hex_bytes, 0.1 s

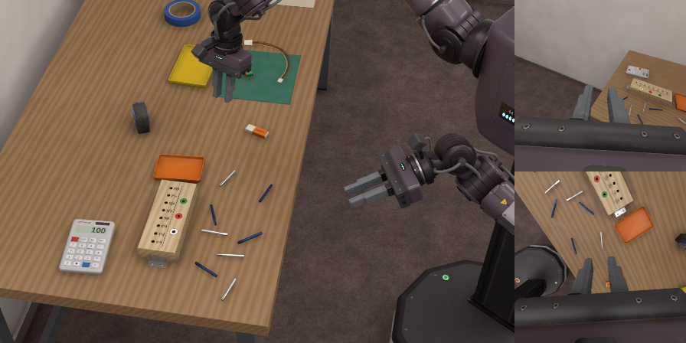R -94 1227 1419, -9 99 -13, -82 0 57, 21. L 170 1180 1063, -92 31 -22, -24 -1 97, 21. Camera 1511, -1 72 69, 100 1 0

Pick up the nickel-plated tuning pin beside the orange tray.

7E680387D800800800CFD7827FE822800800800CF5
